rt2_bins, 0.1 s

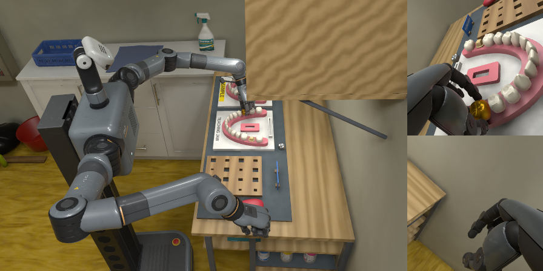R 540 -429 330, 0 -1 -100, 100 -1 0, 13, tips 17 26 123, 25 66 125, 6 44 75, -13 40 67. L 590 427 65, 0 -1 -100, -43 90 -1, 18, tips 16 -22 123, 25 -68 125, 6 -45 63, -14 -43 56. Camera 473 -1008 1270, -6 73 -69, 100 -1 -9

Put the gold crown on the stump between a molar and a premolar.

0 128 128 128 128 128 128 220 128 128 128 128 128 128 128 128 128 128 128 128 128 128 134 128 128 128 198 128 130 128 128 126 128 128 128 129 128 128 129
